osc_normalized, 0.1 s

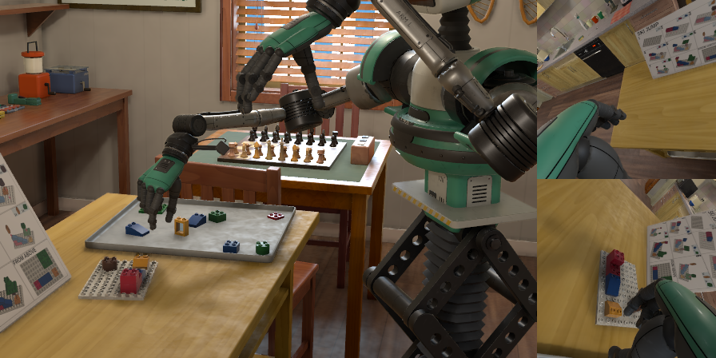R 566 -234 95, 9 -6 -99, 69 73 2, 28, tips 15 17 125, 15 76 125, 6 44 74, -10 40 66, -21 39 60. L 460 291 440, 0 0 -100, -100 0 0, 96, tips 15 12 123, 21 -106 124, 4 -106 125, -13 -107 122, -28 -104 102. Base. Camera 806 1405 637, -27 -93 -26, -96 28 2

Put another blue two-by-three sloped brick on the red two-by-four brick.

[-0.038, -0.068, -0.002, -0.005, -0.004, 0.113, 0.41, 0.000, 0.000, 0.000, 0.000, 0.000, 0.000, 0.000, 0.000, 0.000, 0.000, 0.000, 0.000, 0.000, 0.000, 0.000, 0.000, 0.000, 0.000, 0.000, 0.000, 0.000, -1.00, 0.000, 0.000, 0.000, 0.000, 0.000, 0.000, 0.000, 0.000, 0.000, 0.000, 0.000, 0.000, 0.000, 0.000, 0.000, 0.000, 0.000, 0.000]
